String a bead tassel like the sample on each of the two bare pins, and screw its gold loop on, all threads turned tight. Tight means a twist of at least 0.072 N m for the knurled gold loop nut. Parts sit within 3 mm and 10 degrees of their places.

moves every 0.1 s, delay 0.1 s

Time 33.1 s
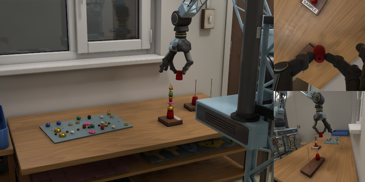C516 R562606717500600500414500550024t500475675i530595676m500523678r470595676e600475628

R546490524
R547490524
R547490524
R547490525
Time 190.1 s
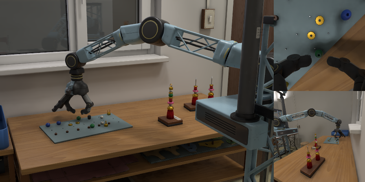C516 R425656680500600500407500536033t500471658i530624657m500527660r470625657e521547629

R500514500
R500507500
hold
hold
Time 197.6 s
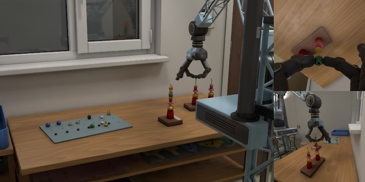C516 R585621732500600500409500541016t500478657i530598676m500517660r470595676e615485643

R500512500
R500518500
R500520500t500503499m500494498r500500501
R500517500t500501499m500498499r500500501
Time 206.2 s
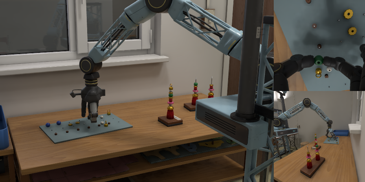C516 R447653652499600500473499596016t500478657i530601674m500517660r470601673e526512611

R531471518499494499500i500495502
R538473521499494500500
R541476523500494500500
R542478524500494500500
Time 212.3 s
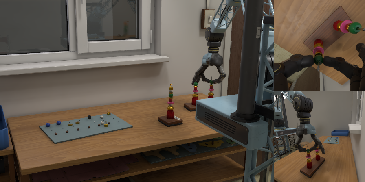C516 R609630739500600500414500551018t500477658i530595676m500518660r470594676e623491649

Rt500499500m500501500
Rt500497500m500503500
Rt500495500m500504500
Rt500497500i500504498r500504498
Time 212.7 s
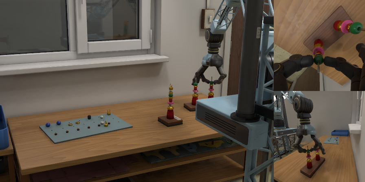C516 R609631739500600500414500551021t500475658i530595676m500519660r470594676e623491649

R500498500t500499500i500515492m500503500r500516491
R500491500t500501500i500520489r500520489
R500482500i500519488m500502500r500520488
R500472500t500499500i500515489m500503500r500515489
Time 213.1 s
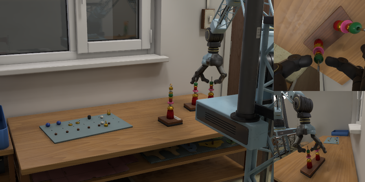C516 R609629739500600500414500551027t500473658i530608670m500523660r470608670e623490648

R500466500i500510492r500510492
R496469498i500507494
R489476495499501500500r500503497
R477486491499502500500r500501499
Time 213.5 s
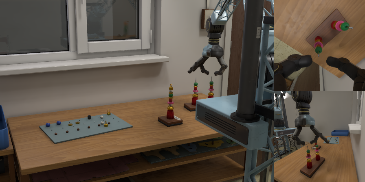C516 R608616739500600501414500551030t500472658i530623659m500526660r470623658e623485642

R465493486500503500500r500501499
R456500482500503500500r500504496
R452505480500503500500r500503497
R451508480499504500500r500503497
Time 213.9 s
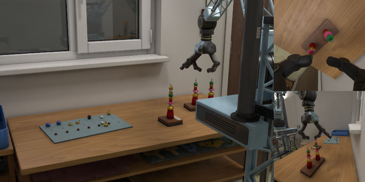C516 R594612733500600500416500554031t500472658i530624657m500526660r470622659e616481639

R451509480499504500500r500504497
R451510480500503500500
R451510480500503500500r500502498
R450509480500504500500
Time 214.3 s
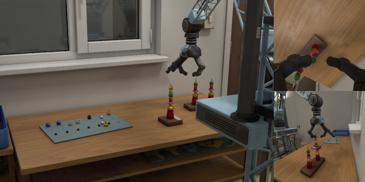C516 R572616725500600500419500559031t500472658i530624657m500526660r470624657e605480637

R450509480500504500500
R451509480500503501500
R451509480500503501500e479505499
R451510480500503500500
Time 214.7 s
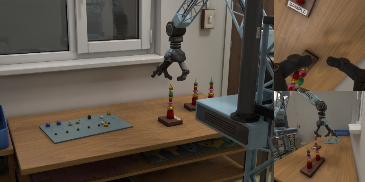C516 R550621716500600500423500563031t500472658i530624657m500526660r470625657e594482635

R451510480500503500500
R451510480500503501500
R452509480500504501500
R452509480500504500500
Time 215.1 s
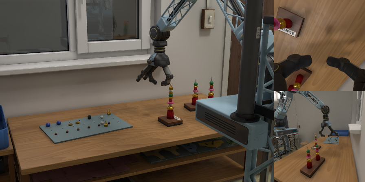C516 R528625707500600500426500567031t500472658i530624657m500526660r470625657e582485634

R450510479500503500500
R450509480500503500500
R452510480500503500500
R451510480500503501500
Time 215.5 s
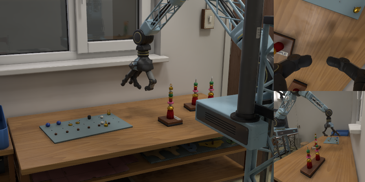C516 R507629699501600500430501571031t500472658i530624657m500526660r470625657e569490632

R451510480500504501500
R452509480500504501500
R452509480500503500500
R451509480501503500500
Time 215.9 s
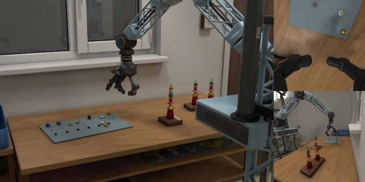C516 R485634690500600500434500575031t500472658i530624657m500526660r470625657e556496630

R450510480501504501500
R451510479500504501500
R452509480500503501500
R452509480500503500500
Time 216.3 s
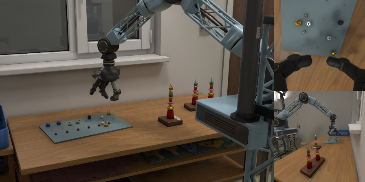C516 R463638681500600500438500579031t500472658i530624657m500526660r470625657e542506626

R451510480500503500500
R451511480500503501500
R453512481500504501500
R459513483501503501500
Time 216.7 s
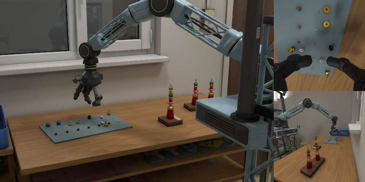C516 R441642673501600500442501582031t500472658i530624657m500526660r470625657e529518621

R467516486501502501500
R479516491500502501500
R491514497
R497508500
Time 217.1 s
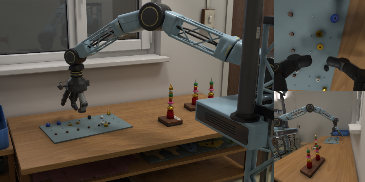C516 R427649667501600500446500584031t500472658i530624657m500526660r470625657e519531618

hold
hold
hold
hold
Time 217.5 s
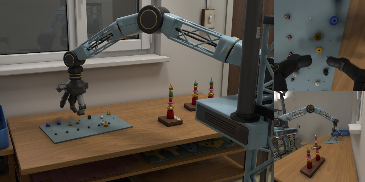C516 R426651667500600500446500584031t500472658i530624657m500526660r470625657e519533618

R501508500
R501516500
R500523500
R500525500
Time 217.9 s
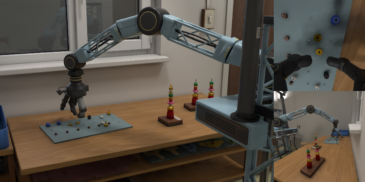C516 R426655667500600500446500584031t500472658i530624657m500526660r470625657e518535618

R500521500
R500514500
R500506500
hold
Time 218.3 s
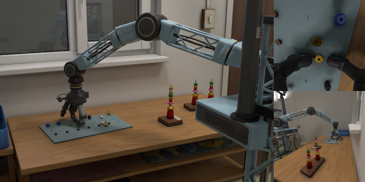C516 R426663667500600500446500584031t500472658i530624657m500526660r470625657e516541619

R501500500
hold
Rt500502500m500498500
Rt500505500m500495500
hold
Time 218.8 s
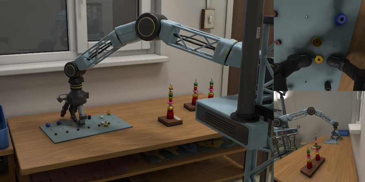C516 R426664667500600500446500584031t500472658i530624657m500526660r470625657e516541619

Rt500504500m500495500
Rt500503500m500495500
Rt500503500m500495500
Rt500503500m500495500
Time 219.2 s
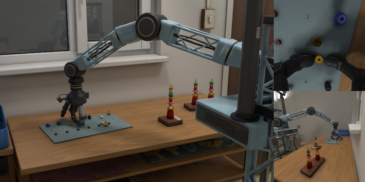C516 R426664667500600500446500584020t500477658i530624657m500520660r470625657e516541619

Rt500504500m500495500
Rt500504500m500495500
Rt500500499m500498499r500499501
Rt500502498i500494505m500496497r500494505
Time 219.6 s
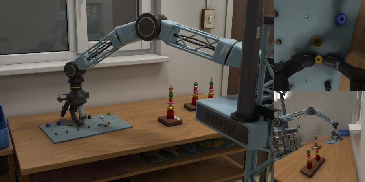C516 R426663667500600500446500584014t500479659i530624657m500516661r470625657e516541619

Ri500493506r500493506
Rt500504499i500492506m500495498r500493506
Ri500492506r500492506
Rt500503499i500492506r500492506
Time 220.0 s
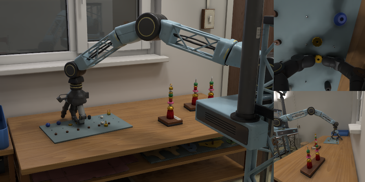C516 R426663667500600500446500584013t500479658i530618662m500515659r470619662e516541619

Ri500492505r500492506
Ri500492505r500492505
R500500500i500492505r500495503
R500495500i500493504
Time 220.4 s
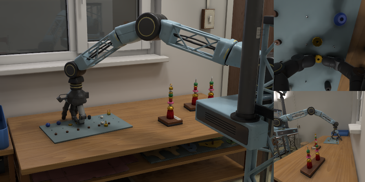C516 R426663667500600500446500584013t500479658i530608669m500515660r470609669e516541619

R500488500i500493504r500495503
R501479501
R504472502
R514471505500498499500
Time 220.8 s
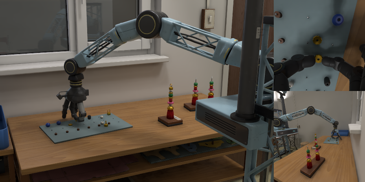C516 R426658667500600500446500584013t500479658i530601673m500515660r470605672e517537619

R525472510500496500500
R536476516500496500500
R545479519500495500500
R548483520499495500500
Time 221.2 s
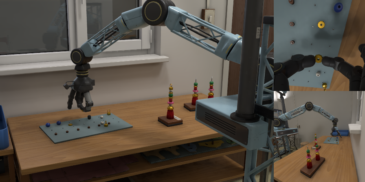C516 R436647671500600501442499582013t500479658i530600674m500515660r470603672e525523620

R549485521499495499500
R550486521500495499500
R549486520500495499500
R550486521500495499500
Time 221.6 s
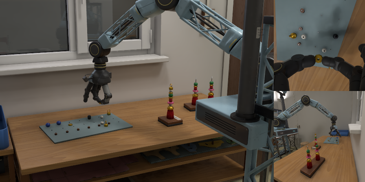C516 R458640680499600500436499577013t500479658i530600674m500515660r470603673e539509625

R549487522500495500500e534478513
R549487521499495500500
R550486521499495499500
R549486521500495499500
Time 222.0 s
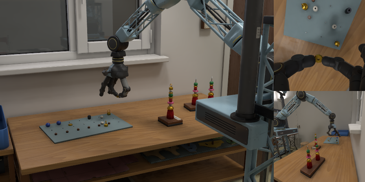C516 R480634689499600500430499571013t500479658i530600674m500515660r470603673e554498630

R549486520500495500500
R549486520500495500500
R549487521500495499500
R549487521500496499500
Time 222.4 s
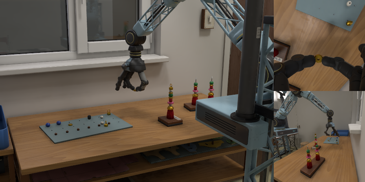C516 R501628698499600500424499565013t500479658i530600674m500515660r470603673e568490632

R550486521500495499500
R550486521499495500500
R549486521499495500500
R549487521500495499500
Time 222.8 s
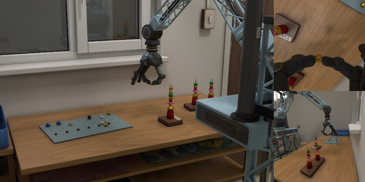C516 R523622707499600500420499559013t500479658i530600674m500515660r470603673e582485634

R549486521500495499500
R549487521500495500500
R550487521500496500500
R550486520500496499500
